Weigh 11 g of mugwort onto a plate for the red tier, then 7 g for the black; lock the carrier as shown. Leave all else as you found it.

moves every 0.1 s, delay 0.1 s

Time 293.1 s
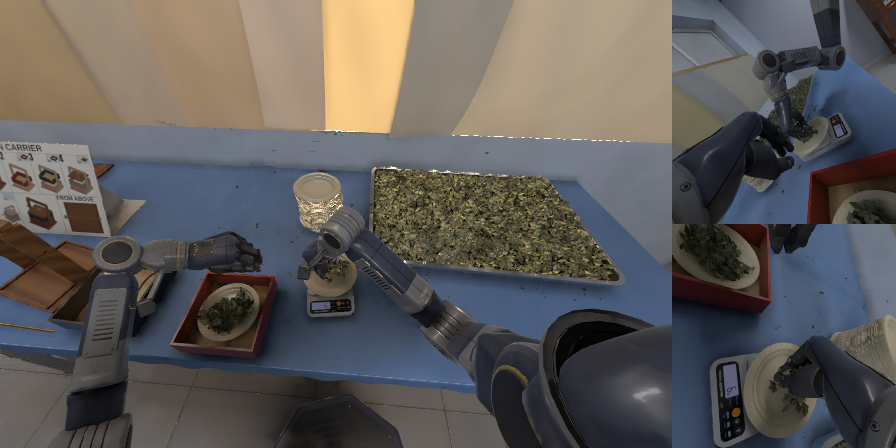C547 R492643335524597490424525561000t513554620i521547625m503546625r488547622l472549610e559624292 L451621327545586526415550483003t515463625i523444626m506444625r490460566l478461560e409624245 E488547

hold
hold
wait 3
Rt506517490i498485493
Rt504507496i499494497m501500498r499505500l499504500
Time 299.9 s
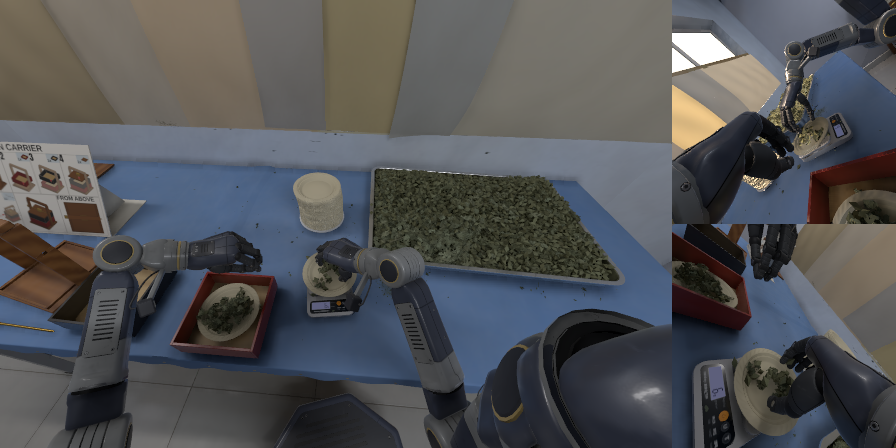C547 R498638336483596522423473557053t515513625i521581626m504581625r488582622l473584609e553636251 L451621327545586525415550483003t515463625i523444626m506444625r490460566l478461560e409624245 E488547

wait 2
R501486500
R505474502
R515476509499500498500
R526483518497500497500e527491539
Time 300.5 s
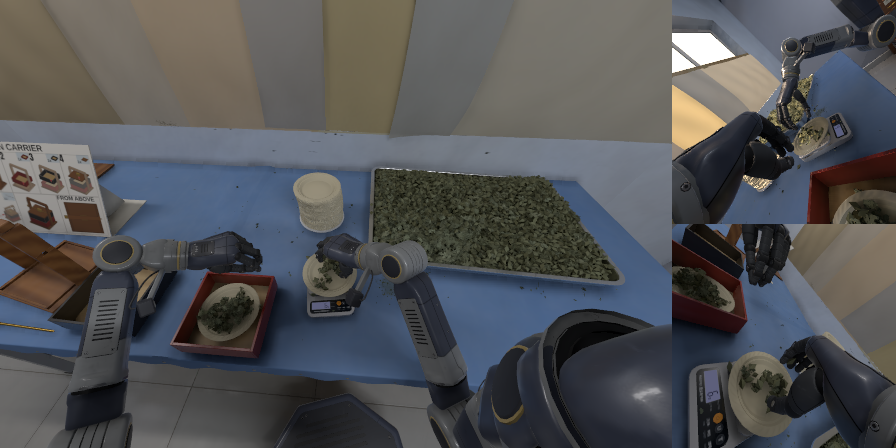C547 R498632337483596522423473558054t515513625i521581626m504581625r488582622l473584609e557635257 L451621327545586526415550483003t515463625i523444626m506444625r490460566l478461560e409624245 E488547

R535488525496500496500
R541492528496500495500
R542493529496500495500
R542492529496501495500
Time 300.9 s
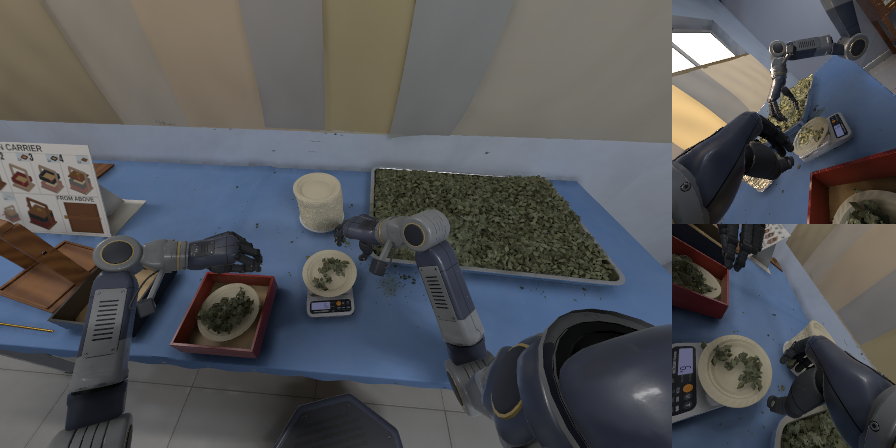C547 R513627347489598517421481559054t515513625i521581626m504581625r488582622l473584609e568631273 L451621327545586526415550483003t515463625i523444626m506444625r490460566l478461560e409624245 E488547

R541493528496501495500
R540494526497500495500
R540496524498500497500
R540499521
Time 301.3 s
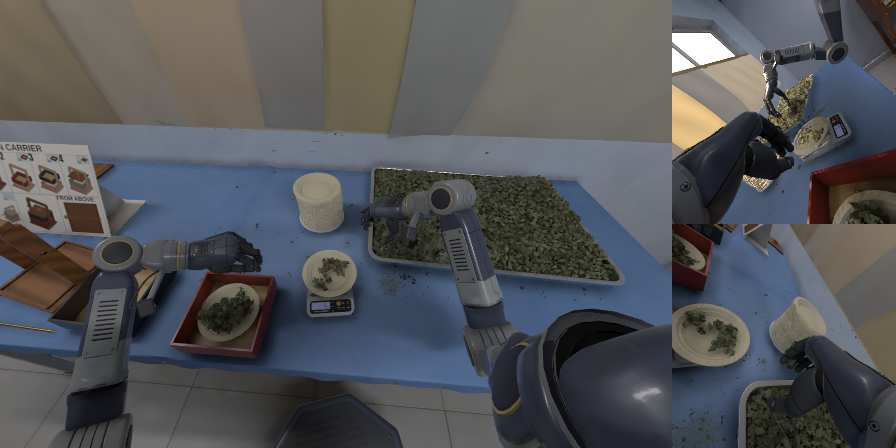C547 R531624359497599511420491560054t515513625i521581626m504581625r488582622l473584609e577623284 L451621327545586526415550483003t515463625i523444626m506444625r490460566l478461560e409624245 E488547

R538500518e515489505
R536501517
R530506514
R522511510
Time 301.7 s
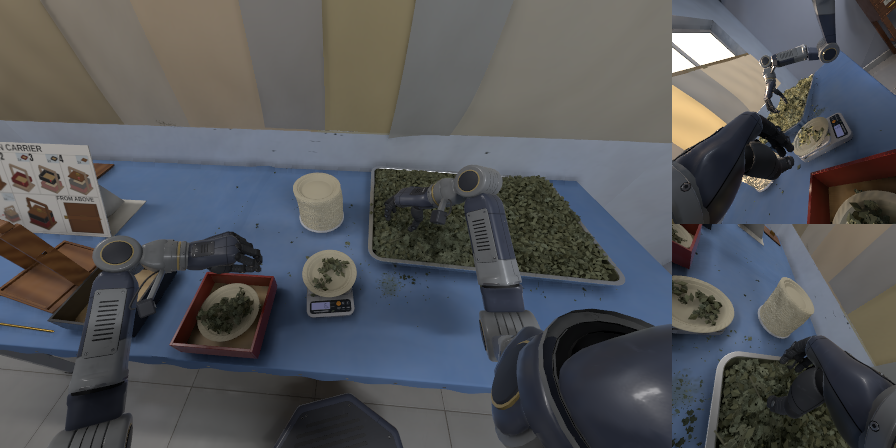C547 R548624368497599510420492560054t515513625i521581626m504581625r488582622l473584609e583618288 L451621327545586526415550483003t515463625i523444626m506444625r490460566l478461560e409624245 E488547

R513515506
R505519502
R501522499
R500523499
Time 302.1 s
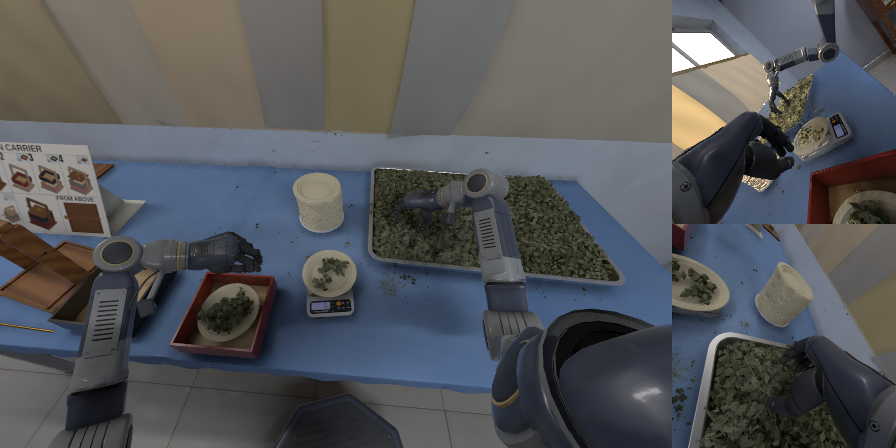C547 R555631372497599510421492560054t515513625i521581626m504581625r488582622l473584609e583618286 L451621327545586525415550483003t515463625i523444626m506444625r490460566l478461560e409624245 E488547

R500522499
R499521499
R500513499
hold
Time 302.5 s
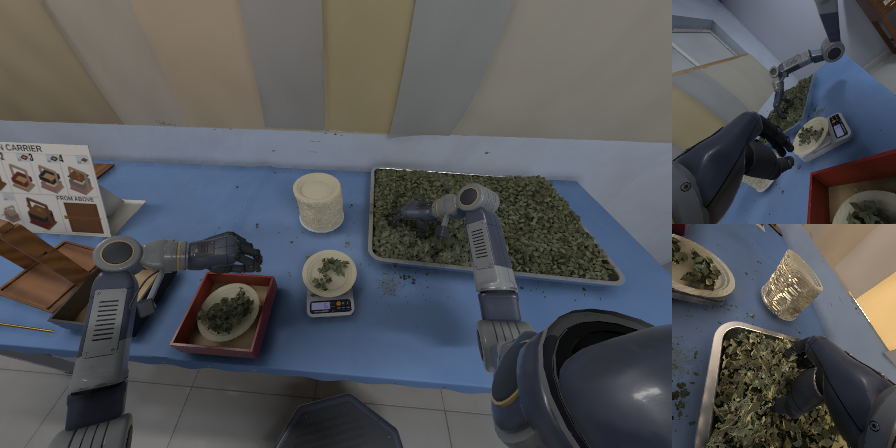C547 R555641372497599510421492560054t515513625i521581626m504581625r488582622l473584609e581622283 L451621327545586526415550483003t515463625i523444626m506444625r490460566l478461560e409624245 E488547

hold
Rt499499499
hold
hold
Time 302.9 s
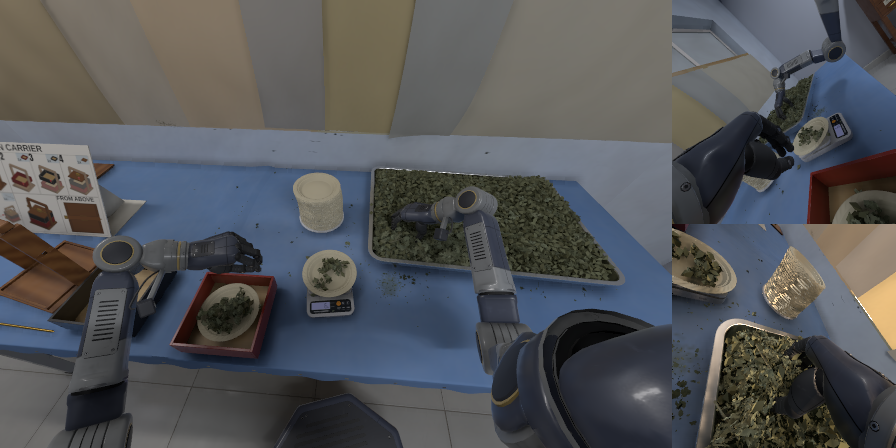C547 R555642372497599510421492560054t515513625i521581626m504581625r488582622l473584609e580622283 L451621327545586526415550483003t515463625i523444626m506444625r490460566l478461560e409624245 E488547

hold
R499499499500500499500t500502500i500498500m500498500r500498500l500499500
R499499499499500498500t500506501i500495500m500495500r500495500l500496500
R500500500498501497500
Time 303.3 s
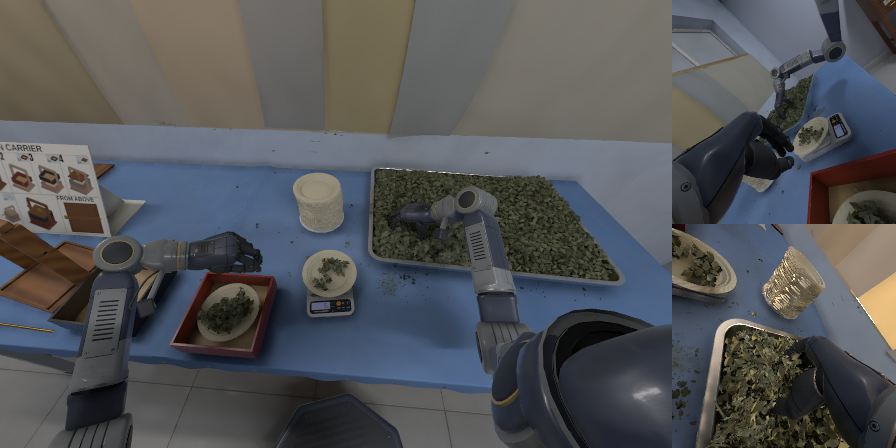C547 R555642372498599510421492560054t515512624i521581626m504581625r488582622l473583609e580622283 L451621327545586526415550483003t515463625i523444626m506444625r490460566l478461560e409624245 E488547

R500500500i500495500m500495500r500495500l500496500
R500499499499500498500t500504500i500495500m500495500r500495500l500496500
R500499499498500498500t500504500i500494500m500495500r500494500l500496500
R499499499498500498500t500505500i500494500m500495500r500494500l500496500
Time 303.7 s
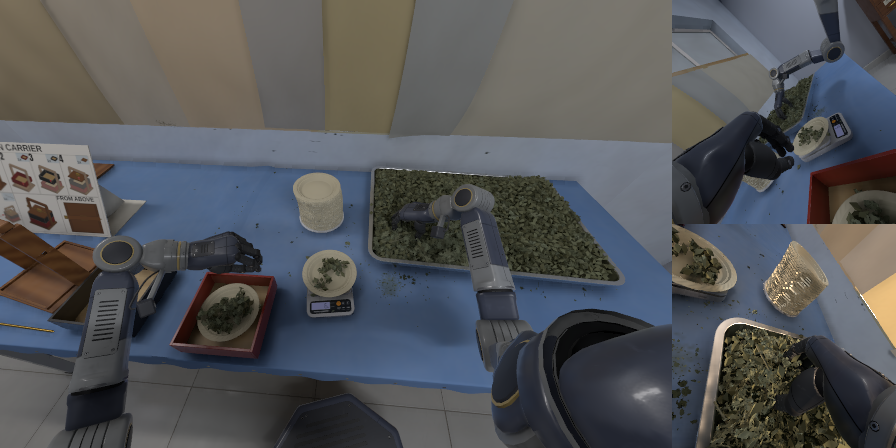C547 R555642372502600508421497561042t515518625i521574626m504574625r488575622l473578609e581621284 L451621327545586525415550483003t515463625i523444626m506444625r490460566l478461560e409624245 E488547

R499500499498500498500t500505500i500494500m500495500r500494500l500496500
R499500500498500498500t500505500i500494500m500495500r500494500l500496500
R500499500499500497500t500506500i500494500m500495500r500494500l500496500
R500499499499500497500t500506500i500494500m500495500r500494500l500495500
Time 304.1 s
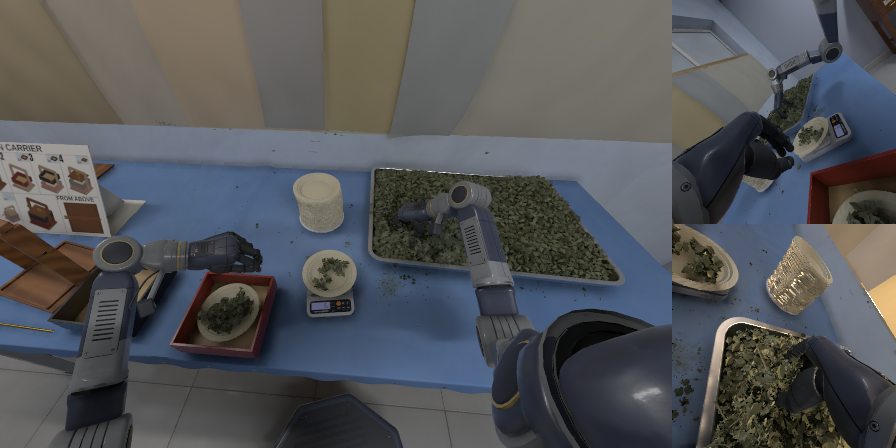C547 R555642372505600504421501561029t515523625i521567626m504568625r488568622l473573609e581620286 L451621327545586526415550483003t515463625i523444626m506444625r490460566l478461560e409624245 E488547

R500499499498500498500t500506500i500494500m500495500r500494500l500495500
R500500499498500498500t500506500i500494500m500495500r500494500l500495500
R500500499498501498500t499506500i500493500m500495500r500494500l500495500
R499499500499501498500t499506500i500493500m500495500r500494499l500494500
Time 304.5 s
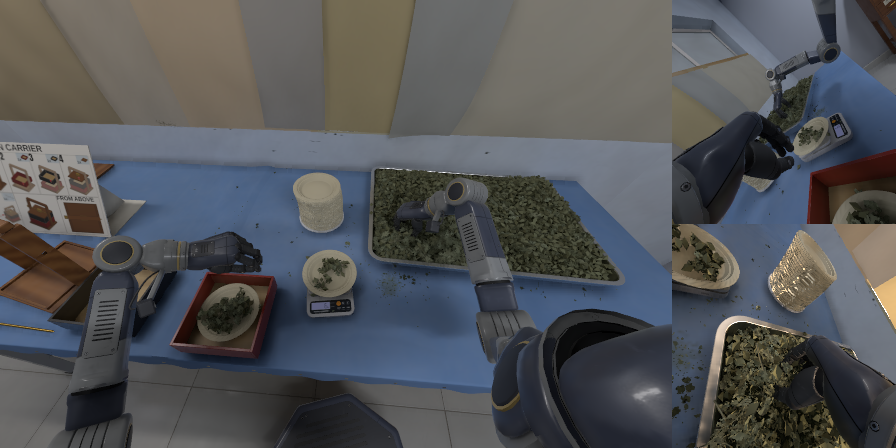C547 R555642372509600502421506561016t516530625i521560626m504562625r488560622l472567609e582619287 L451621327545586526415550483003t515463625i523444626m506444625r490460566l478461560e409624245 E488547

R499499500499500498500t500507499i500493499m500495499r500494499l500494500
Rt500507499i500493499m500495500r500494500l500494500
Rt500506500i500493499m500495500r500495500l500494500
Rt500505500m500495500r500495500l500494500
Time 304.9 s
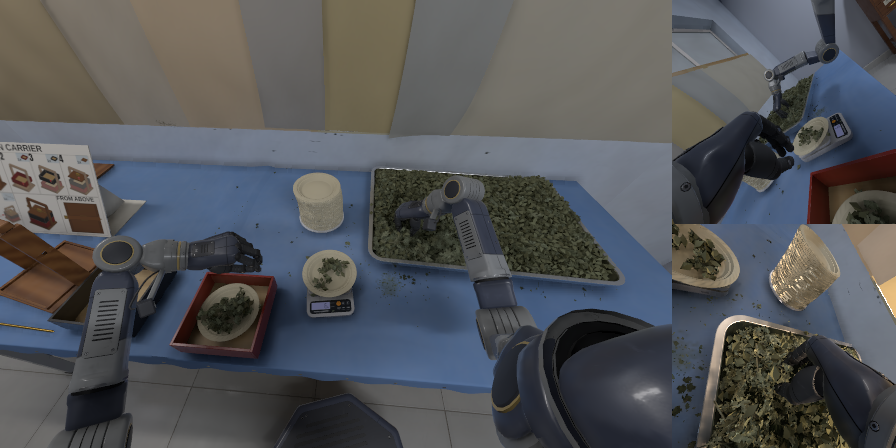C547 R555642372511599500422509561002t515537625i521552626m504556625r488553622l472560609e582618289 L451621327545586525415550483003t515463625i523444626m506444625r490460566l478461560e409624245 E488547

Rt500506500m500495500r500495500l500494500
Rt500508499m500495500l500494500
Rt501505499m500495499l500495500
Rt502509497i499496498m500498499
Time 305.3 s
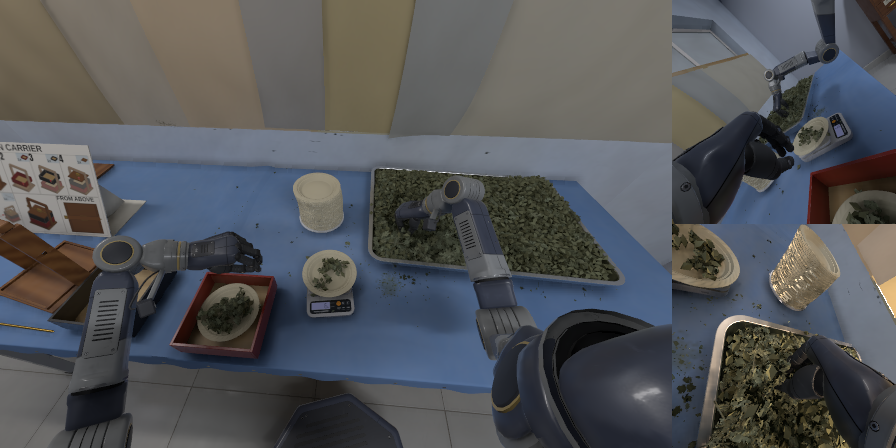C547 R555642372511599500422509561000t514540626i522548625m504551626r487547622l472552610e582618289 L451621327545586526415550483003t515463625i523444626m506444625r490460566l478461560e409624245 E488547

Rt503518493i498491496m500497497
R500494499t504529487i498485493m500494496
R500484499t506533484i498483492m500493496
R500478499m501492496
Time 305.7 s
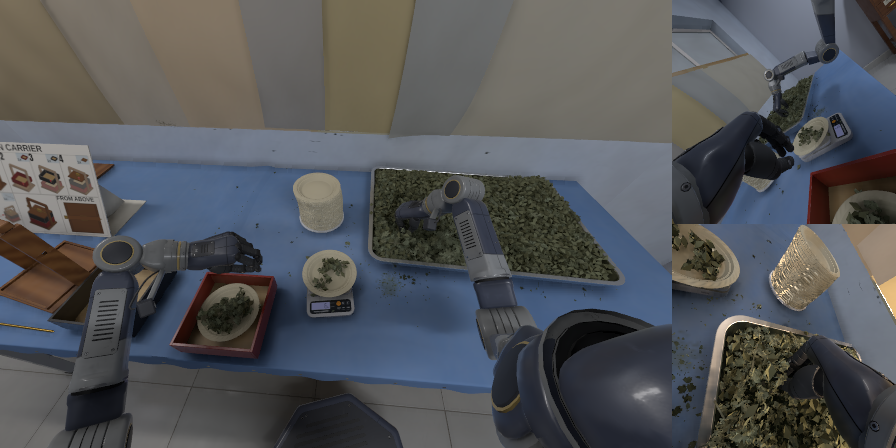C547 R555641372511599500422509561000t512544624i520546624m504549625r487547622l472549610e582618289 L451621327545586525415550483003t515463625i523444626m506444625r490460566l478461560e409624245 E488547

R500477499t507529485e508489509
R499477498
R498479498
R492483495
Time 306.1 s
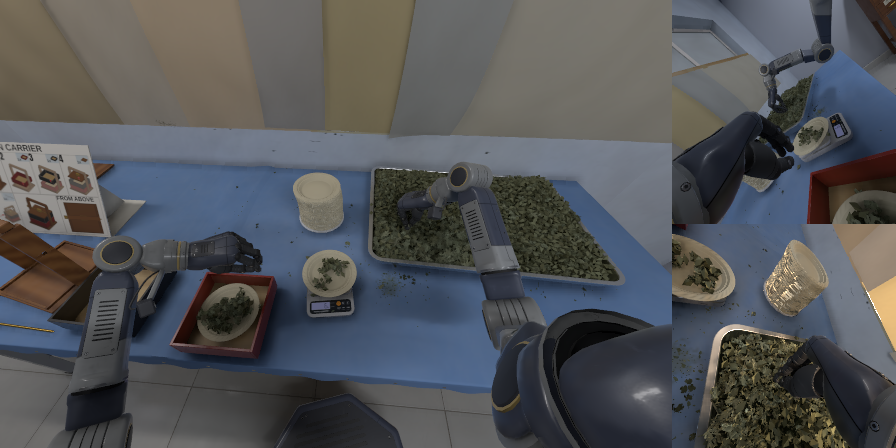C547 R555631372511599500422509561000t511547623i521546624m504552626r487547622l472549610e585614292 L451621327545586525415550483003t515463625i523444626m506444625r490460566l478461560e409624245 E488547

R486487492
R481492490
R478495488
R483497490
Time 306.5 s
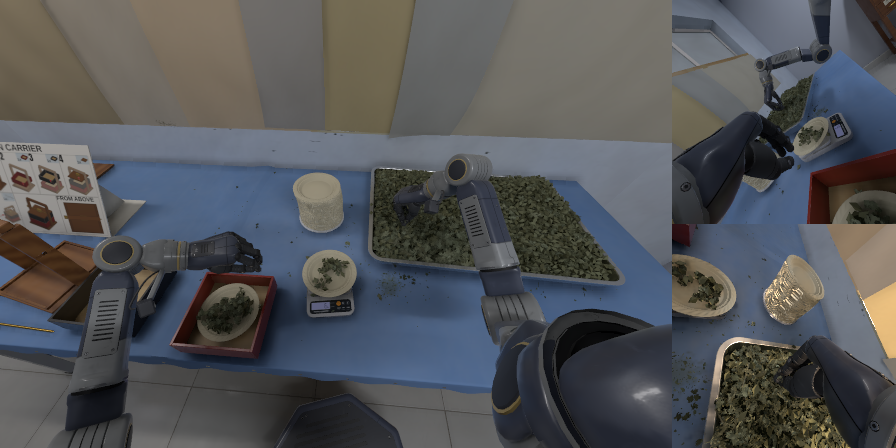C547 R549626369511599500422509561000t511547623i521545624m504552626r487547622l472549610e584613293 L451621327545586525415550483003t515463625i523444626m506444625r490460566l478461560e409624245 E488547

hold
hold
hold
hold
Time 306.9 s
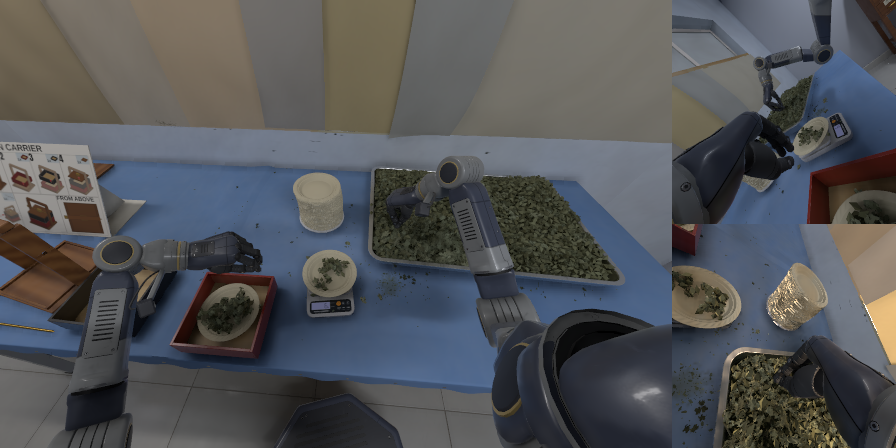C547 R545625367511599500422509561000t512548623i521545624m504552626r487547622l472549610e582614293 L451621327545586525415550483003t515463625i523444626m506444625r490460566l478461560e409624245 E488547

hold
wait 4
Rt503496501i500505501m500498499r500504500l500504500
Rt503495501i501506502m500499500
Rt505514494i500492497m500494497r500499500l500499500
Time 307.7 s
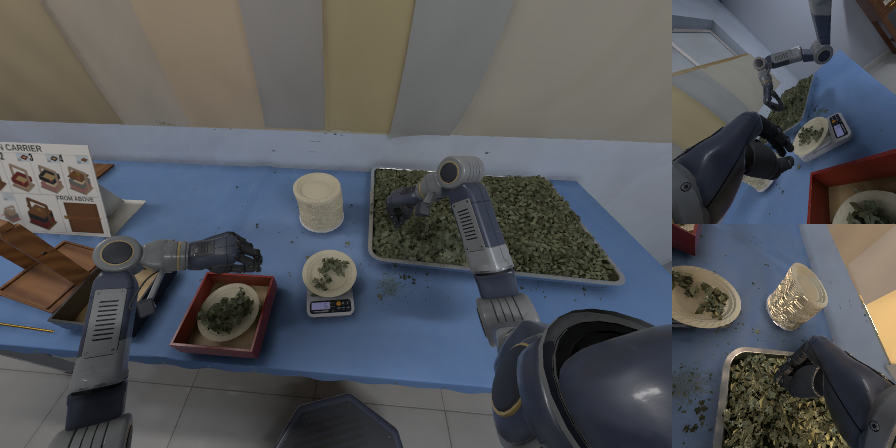C547 R545625367511599500422509561000t511545623i521547624m504552626r488548622l472551610e582614293 L451621327545586525415550483003t515463625i523444626m506444625r490460566l478461560e409624245 E488547

Rt506527487i499484493m501491495
Rt506529486i497483492m501490495r500497500
Rt507526487m502490495
hold
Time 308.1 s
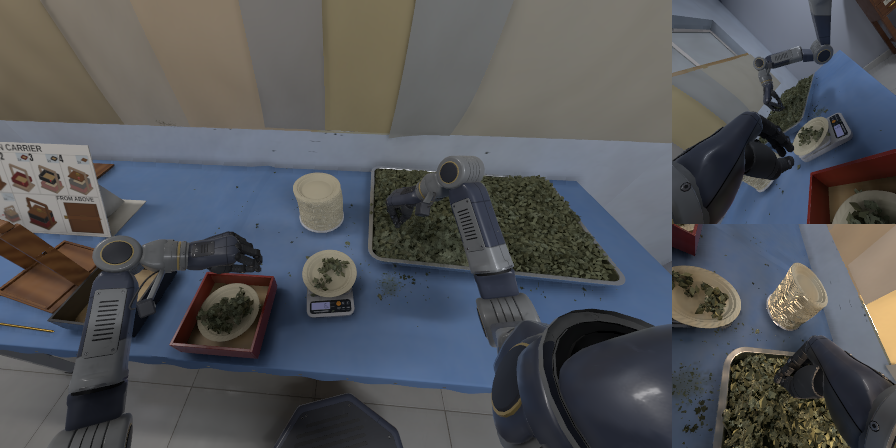C547 R545625367511599500422509561000t511549622i520545624m503553626r487547622l472549610e582614293 L451621327545586525415550483003t515463625i523444626m506444625r490460566l478461560e409624245 E488547

Rm502489494
Rt507525487
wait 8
Rt503497501i501504501m500497498r500504500l500504500
Rt503496501i501505502m499498499
Rt504508497i500494498m500493497r500499500l500499500
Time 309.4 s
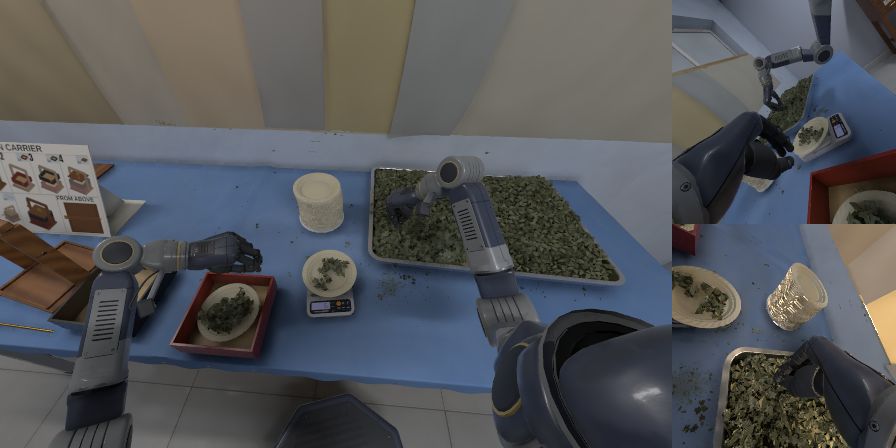C547 R545625367511599500422509561000t511548623i521546624m504554627r487548622l472551610e582614293 L451621327545586525415550483003t515463625i523444626m506444625r490460566l478461560e409624245 E488547

Rt505520490i499487494m501490495r500498500
Rt506526486i498485492m502489494
Rt507525487i498485492m502488494
hold
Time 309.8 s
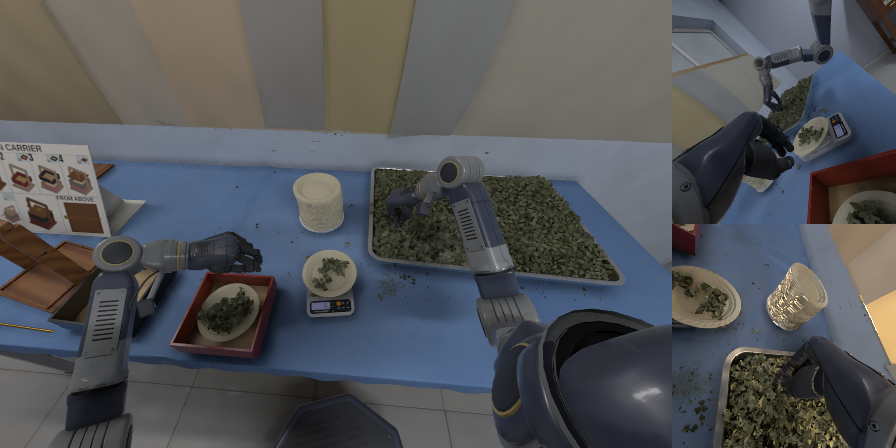C547 R545625367511599500422509561000t510550621i519545623m503554627r487547622l472549610e582614293 L451621327545586525415550483003t515463625i523444626m506444625r490460566l478461560e409624245 E488547

Ri499486493
Rt507523488i498487493
hold
hold
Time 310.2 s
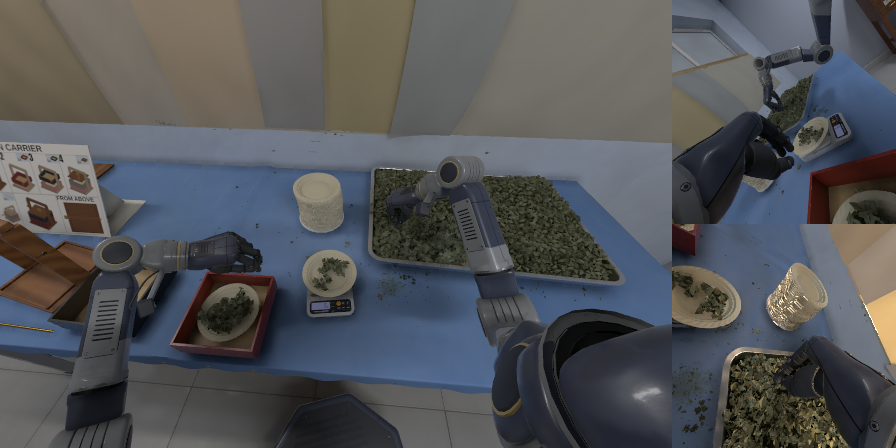C547 R545625367511599500422509561000t511551622i521543623m504554627r487547622l472549610e582614293 L451621327545586525415550483003t515463625i523444626m506444625r490460566l478461560e409624245 E488547

hold
hold
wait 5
Rt504506498i499500500m500493497r500504500l500504500
Rt503501499i501503501m500494497
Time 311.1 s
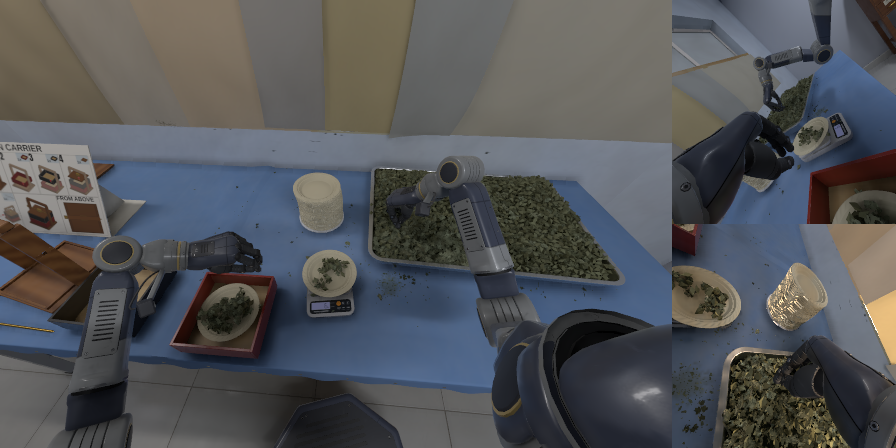C547 R545625367511599500422509561000t511551622i521543623m504554627r487547622l472549610e582614293 L451621327545586525415550483003t515463625i523444626m506444625r490460566l478461560e409624245 E488547

Rt504507497i500496498m500492496r500499500l500499500
Rt506518492i499488495m501489495
Rt507524488i497486493m501487494
Ri498486493
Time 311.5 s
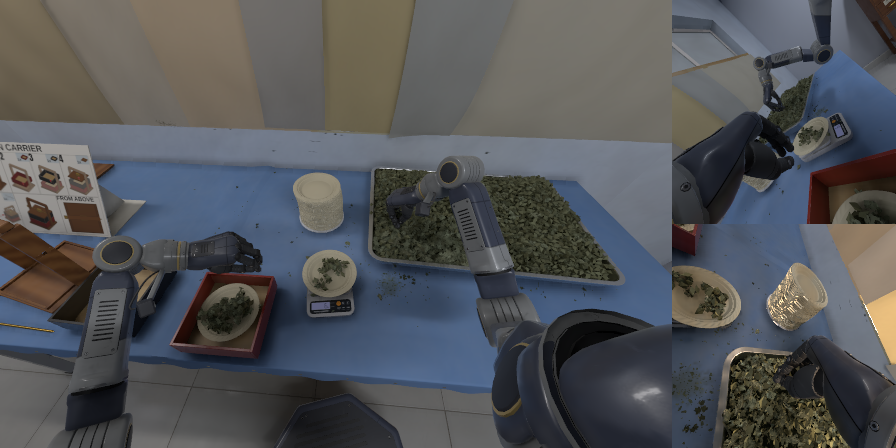C547 R545625367511599500422509561000t511550622i521545624m503554627r487548622l472550610e582614293 L451621327545586525415550483003t515463625i523444626m506444625r490460566l478461560e409624245 E488547

Rm502487493
hold
hold
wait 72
R488503493
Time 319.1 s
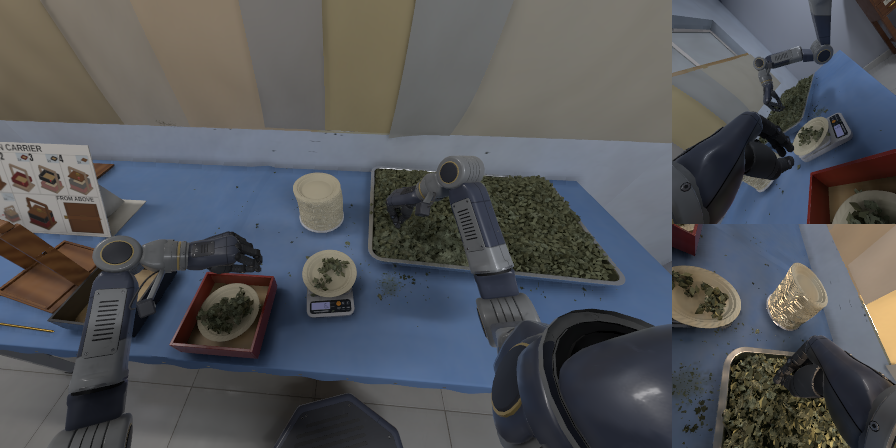C547 R545625367511599500422509561000t511551622i521543623m502554627r487547622l472549610e582614293 L451621327545586525415550483003t515463625i523444626m506444625r490460566l478461560e409624245 E488547

R476506487
R472507485
R473506485
R474506483
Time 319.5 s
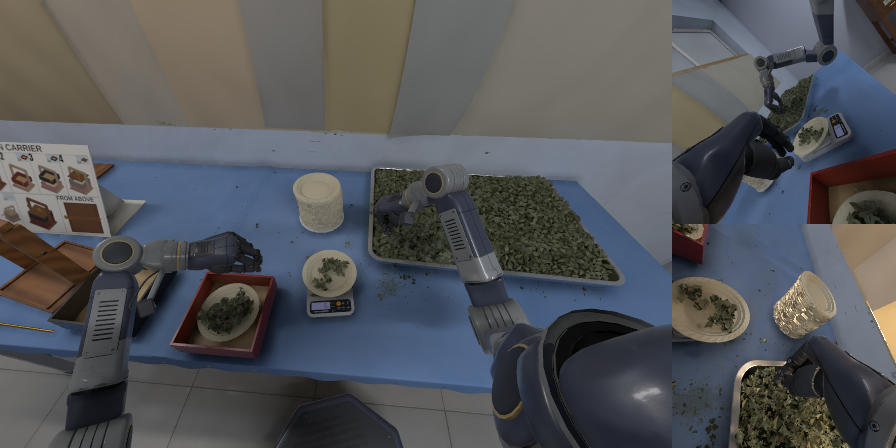C547 R535628362511599500422509561000t511551622i521543623m502554627r487547622l472549610e579617292 L451621327545586525415550483003t515463625i523444626m506444625r490460566l478461560e409624245 E488547

R474506481
R474505481
R473504480e493505497
R474504480
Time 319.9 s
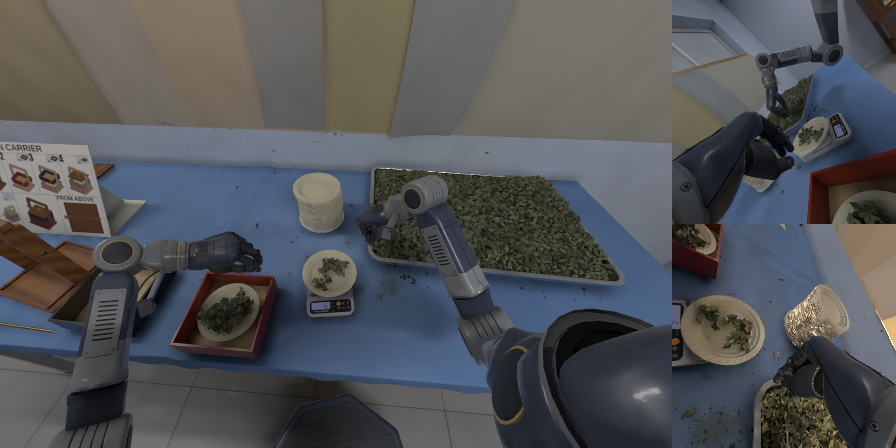C547 R523630354511599500422509561000t511551622i521543623m502554627r487547622l472549610e575621289 L451621327545586525415550483003t515463625i523444626m506444625r490460566l478461560e409624245 E488547

R474504480
R474504480
R474504480
R474504480
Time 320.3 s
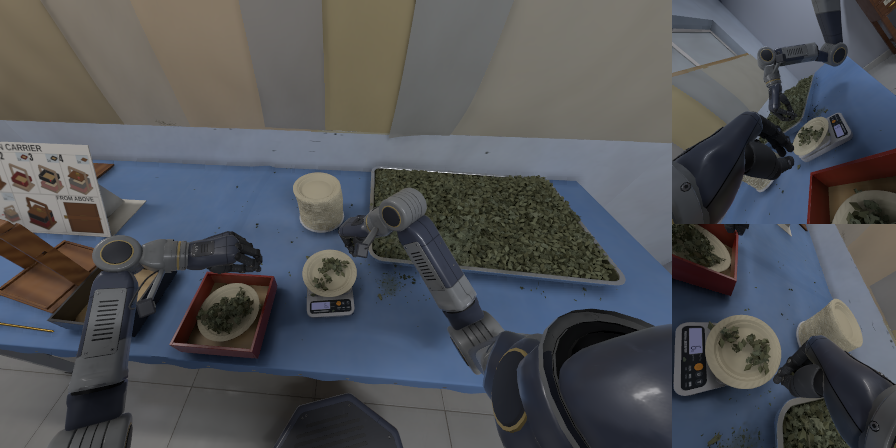C547 R512632345511599500422509561000t511551622i521543623m502554627r487547622l472549610e571624287 L451621327545586525415550483003t515463625i523444626m506444625r490460566l478461560e409624245 E488547

R474505480
R476505481
R479505483
R485506487501500502500
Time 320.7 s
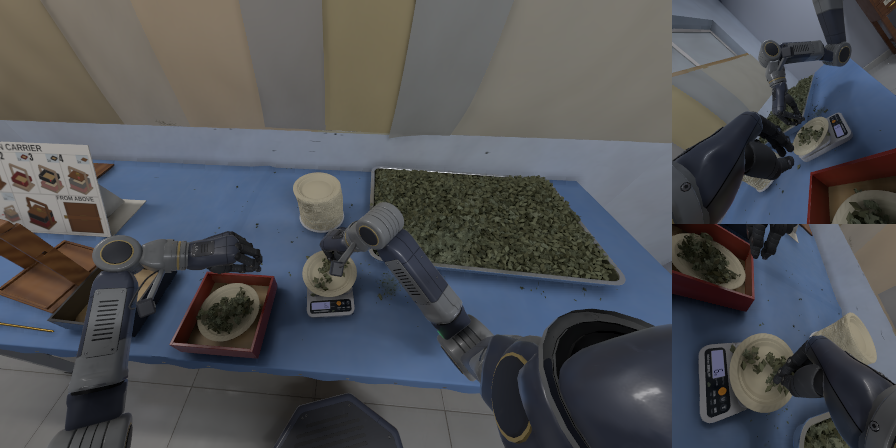C547 R501635337511599500422509561000t511551622i521543623m502554627r487547622l472549610e566626285 L451621327545586526415550483003t515463625i523444626m506444625r490460566l478461560e409624245 E488547

R491508491503499504500
R496509495504499505500
R500509498504500506500
R502510498505500506500
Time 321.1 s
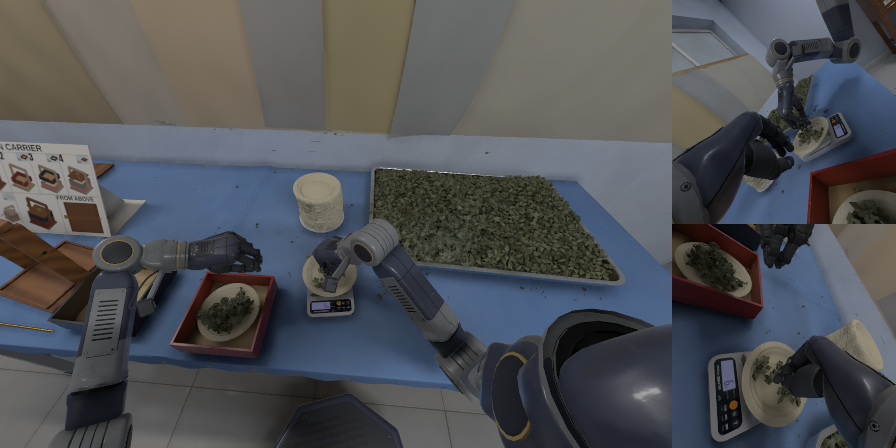C547 R496639334505600504421502561000t511551622i521543623m502553627r487547622l472549610e564630278 L451621327545586526415550483003t515463625i523444626m506444625r490460566l478461560e409624245 E488547

R501509498505499505500
R501505499503500503500
hold
hold
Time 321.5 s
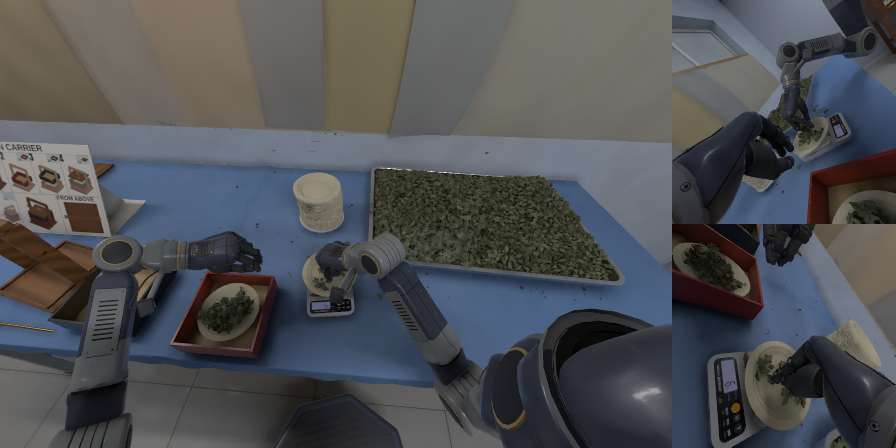C547 R497642334499600510421493561000t511551622i521543623m502553627r487547622l472549610e562634266 L451621327545586526415550483003t515463625i523444626m506444625r490460566l478461560e409624245 E488547

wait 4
Rt507522489i498488494m502489494l500501500
Rt506508496i500503501m502497497r499508501l498507501
Rt504483503i502518503m501512500r499521501l498520501
Rt503470503i501528503m500521500r499525501l500526500
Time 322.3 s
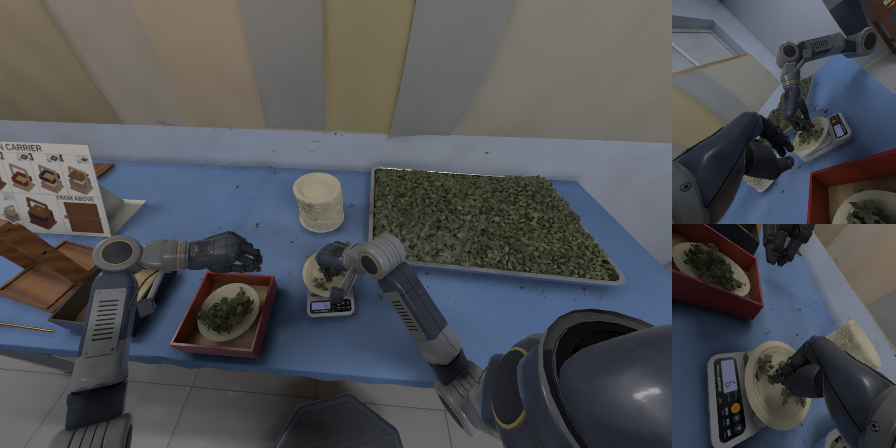C547 R497642334499600510421494561000t511551622i521544624m502554627r487549622l472550610e562634266 L451621327545586526415550483003t515463625i523444626m506444625r490460566l478461560e409624245 E488547

Rt504472504i501527502m500519499r500521499l502521499
Rt502478501i499515500m501512499r501511499
Ri499508499r501505499l501505499
hold
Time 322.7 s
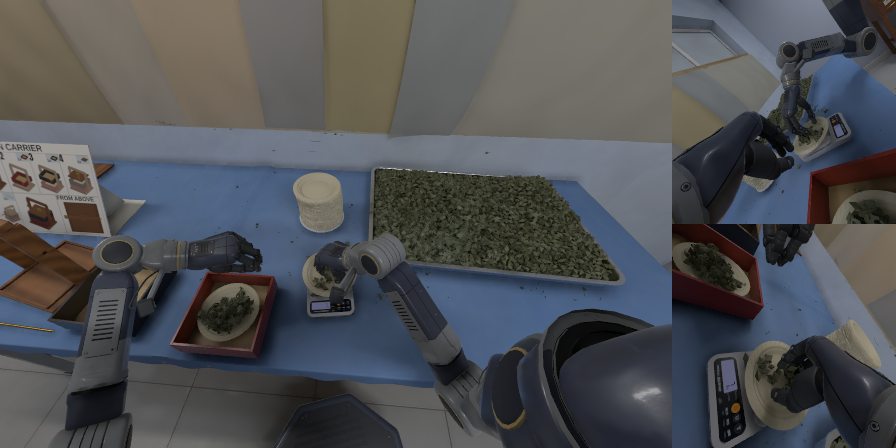C547 R497642334499600510421494561035t515523625i522572626m503575626r487575622l472577610e562634266 L451621327545586526415550483003t515463625i523444626m506444625r490460566l478461560e409624245 E488547

hold
hold
hold
hold
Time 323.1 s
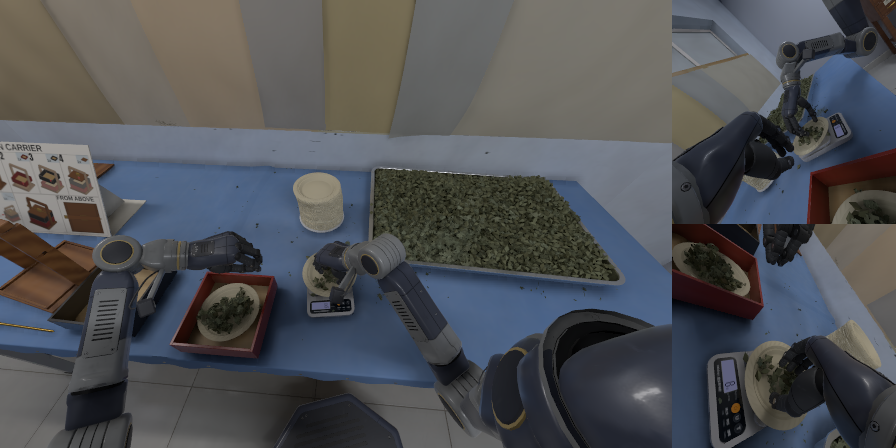C547 R497642334499600510421494561043t514518624i521576626m504576626r487577622l472579609e562634266 L451621327545586526415550483003t515463625i523444626m506444625r490460566l478461560e409624245 E488547

R500499499
hold
R501498499
R501498499
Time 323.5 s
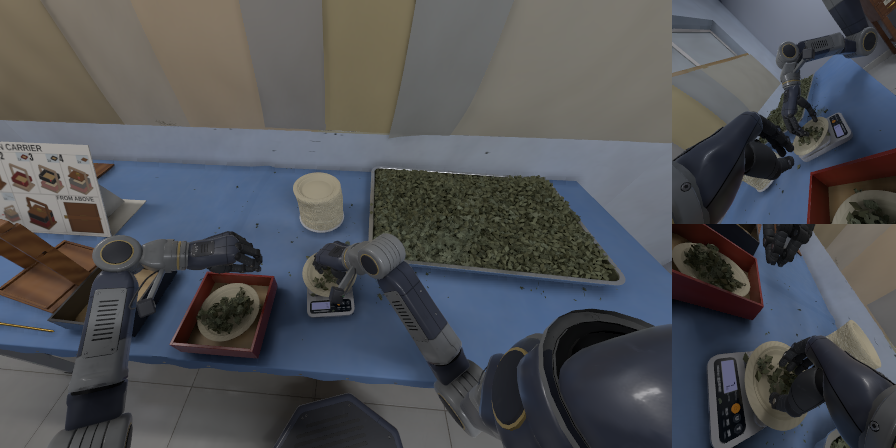C547 R496642334499600510421494561043t514518624i521576626m504576626r487577622l472579609e562634266 L451621327545586526415550483003t515463625i523444626m506444625r490460566l478461560e409624245 E488547

R501498499501499502500
R501497499502499503500
R501497499503500504500
R501497499503500504500
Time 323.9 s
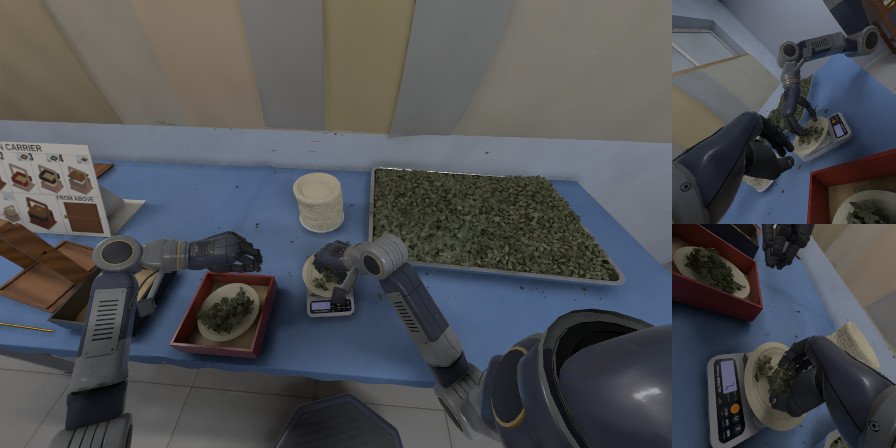C547 R497641334497599511421491560043t514518624i521576626m504576626r487577622l472579609e561634265 L451621327545586525415550483003t515463625i523444626m506444625r490460566l478461560e409624245 E488547

R501496499503500504500
R501496499504500504500
R501496499504499504500
R502496498503499504500
